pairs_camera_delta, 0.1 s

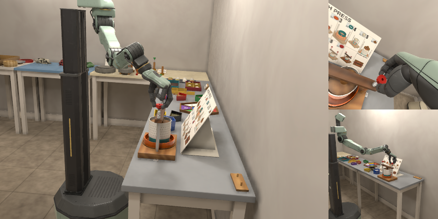R -21 -24 1339, -5 96 29, 96 13 -25, 25, tips 20 32 149, 31 76 150, 8 76 150, -14 52 68. Base. Camera 632, 5 -96 -29

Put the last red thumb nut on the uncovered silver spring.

position x=+0 y=+6 z=+2 rotation rx=+0.0 ry=-0.1 rz=+0.0 grip=-15 thumb thumb_x=+2 thumb_y=+14 thumb_z=-3 index index_x=-1 index_y=-9 index_z=-2 middle middle_x=+0 middle_y=-4 middle_z=-1 ring ring_x=+0 ring_y=-1 ring_z=+0 | base forward=+0 left=+0 turn_left=+0.0
